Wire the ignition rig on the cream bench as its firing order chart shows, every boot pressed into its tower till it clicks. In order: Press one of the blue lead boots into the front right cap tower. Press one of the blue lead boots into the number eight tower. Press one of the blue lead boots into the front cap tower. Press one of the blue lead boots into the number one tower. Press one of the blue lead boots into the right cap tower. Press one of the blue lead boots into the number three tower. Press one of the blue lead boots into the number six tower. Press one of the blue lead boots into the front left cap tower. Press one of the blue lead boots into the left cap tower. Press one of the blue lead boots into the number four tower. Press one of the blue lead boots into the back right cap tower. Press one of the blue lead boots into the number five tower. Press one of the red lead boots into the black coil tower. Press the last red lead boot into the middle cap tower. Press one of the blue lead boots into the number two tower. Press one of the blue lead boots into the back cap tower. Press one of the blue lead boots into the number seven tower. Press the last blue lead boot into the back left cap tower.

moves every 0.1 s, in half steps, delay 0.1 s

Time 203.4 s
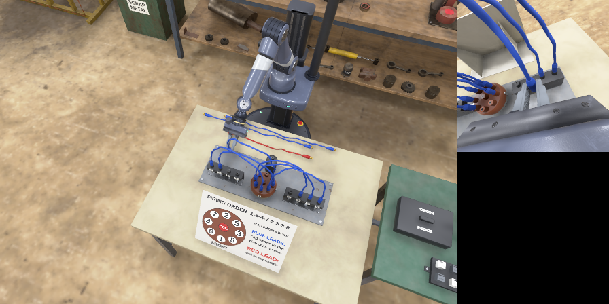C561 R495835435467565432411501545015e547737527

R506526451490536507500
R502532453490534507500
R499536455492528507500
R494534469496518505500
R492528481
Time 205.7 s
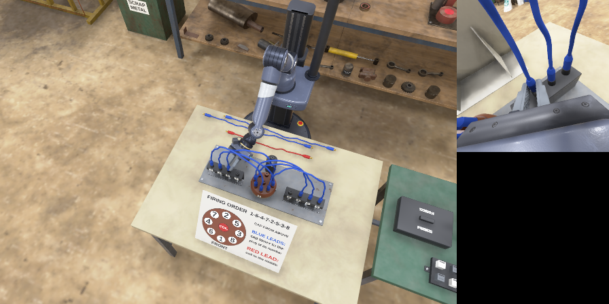C561 R494852420443558442429500570015e547753504

R501528502
R501530502
R498526501
hold
R498514501
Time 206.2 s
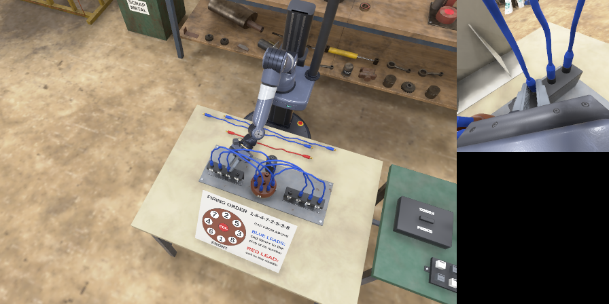C561 R494854420442556441429500570015e547755502

R501506502
R501500502
R501498502
hold
hold
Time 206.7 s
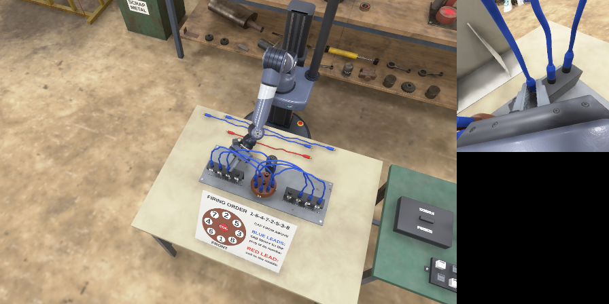C561 R494854420443558442429500570015e547754502

hold
R501498502500500500511
hold
hold
hold
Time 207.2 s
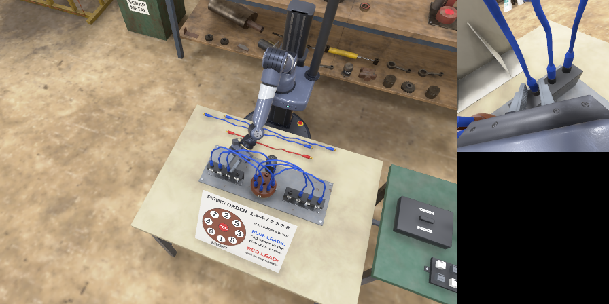C561 R494854420443558442429500570026e547754502

R505490509
R518476520
R531456531
R538438541499500498500
R545438537495500491500
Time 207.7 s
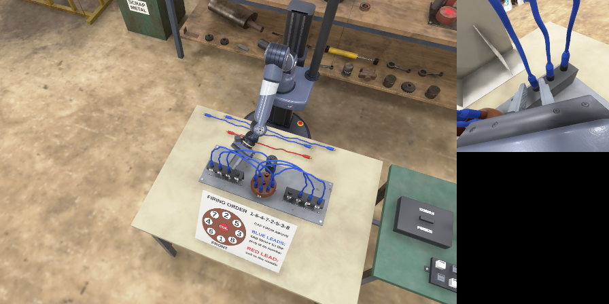C561 R498849423443558442429500570026e550749507

R554450521489500479500
R556470503484502470508
R554480495483502468500
R553486492485500467500
R551488493485500465500
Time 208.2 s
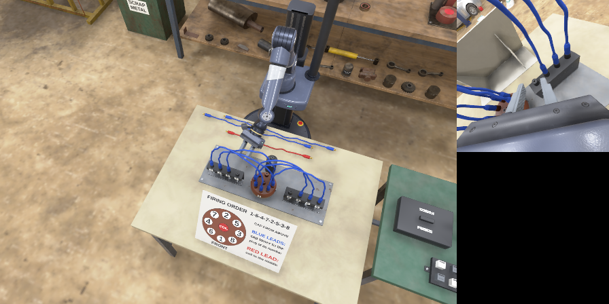C561 R512838427454561436431521570034e556740519

R552490495487500464500
R553492496488500465500
R554494498490502465500
R552496499492502464500
R553496501494500464500
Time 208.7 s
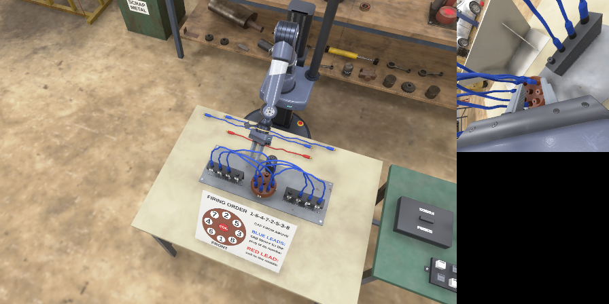C561 R526836425474565428444550566034e559737523

R555498504496500463500
R554500507499502464500
R555502509501502463500
R556504511502502462500
R554504512502502462500
